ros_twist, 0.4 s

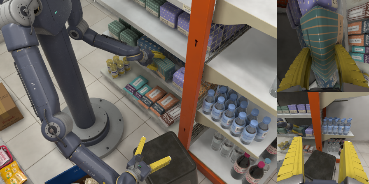R 607 -430 321, 44 88 -15, 88 -46 -13, 110. L 495 266 110, 56 46 -69, -47 -51 -72, 71. Camera 718 -998 1509, -17 58 -80, 98 21 -6

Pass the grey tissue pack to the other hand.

right_twist: {linear: {x: -0.013, y: 0.203, z: -0.036}, angular: {x: -0.52, y: 0.10, z: 0.39}}
right_gripper: {position: 0.110}
left_twist: {linear: {x: -0.027, y: -0.178, z: 0.044}, angular: {x: 0.01, y: -0.04, z: -0.35}}
left_gripper: {position: 0.068}
